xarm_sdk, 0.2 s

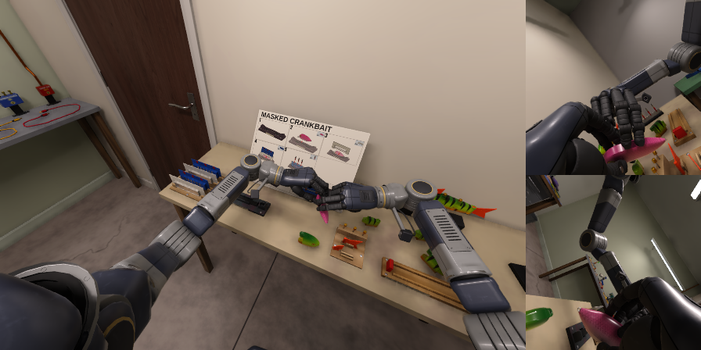R 528 -62 138, 20 72 -67, -50 66 56, 31, tips 15 23 124, 24 68 125, 6 70 125, -10 42 56, -22 42 51. L 549 -45 145, -2 -73 -68, 3 68 -73, 12, tips 15 -33 124, 24 -60 126, 6 -59 125, -10 -40 58, -21 -40 53. Base. Camera 115 21 614, 71 19 -68, 26 -97 0
right.set_servo_cartesian([528.5, -61.5, 138.5, 140.0, 29.1, -165.2])
right.set_gripper_position(274)
right.move_thumb(15.0, 22.9, 124.3)
right.move_index(23.7, 68.1, 125.1)
right.move_middle(6.2, 69.6, 125.3)
right.move_ring(-9.9, 42.5, 56.1)
right.move_little(-21.9, 41.7, 51.0)
left.set_servo_cartesian([549.0, -44.6, 145.3, -133.1, 0.3, 177.9])
left.set_gripper_position(106)
left.move_thumb(15.2, -32.5, 124.4)
left.move_index(23.8, -59.9, 126.2)
left.move_middle(6.3, -59.1, 125.2)
left.move_ring(-9.8, -40.5, 58.2)
left.move_little(-21.5, -40.1, 53.0)
base.move(0.0, 0.0, 0.0)

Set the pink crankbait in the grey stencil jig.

right.set_servo_cartesian([528.4, -61.8, 138.9, 140.0, 29.1, -165.2])
right.set_gripper_position(296)
right.move_thumb(15.0, 20.9, 124.3)
right.move_index(23.7, 70.1, 125.1)
right.move_middle(6.2, 71.6, 125.3)
right.move_ring(-10.7, 42.4, 56.6)
right.move_little(-21.4, 41.3, 51.7)
left.set_servo_cartesian([549.0, -44.6, 145.1, -133.1, 0.4, 177.8])
left.set_gripper_position(0)
left.move_thumb(16.2, -45.7, 120.6)
left.move_index(22.5, -51.4, 123.6)
left.move_middle(6.0, -54.7, 123.5)
left.move_ring(-10.0, -40.8, 57.6)
left.move_little(-21.4, -41.1, 51.5)
base.move(0.0, 0.1, 0.0)
